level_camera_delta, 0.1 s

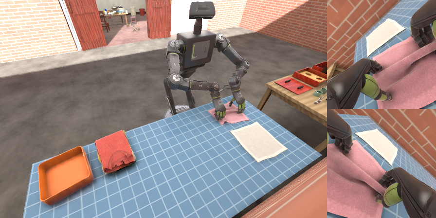R 424 810 812, 0 100 0, 44 0 -90, 33, tips 16 25 124, 21 73 125, 4 75 125, -12 73 122, -27 75 110. L 573 810 886, 1 100 1, -44 0 90, 80, tips 15 -2 126, 21 -96 126, 4 -98 125, -12 -95 122, -27 -95 107. Base. Camera 1607, 0 68 74, 100 0 0

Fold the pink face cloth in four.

R500501500500500500496t500501500i500497500m500496500r500494500l499494499 L500502501500500500503t500503499i500500500m499500500r500501500l500501501
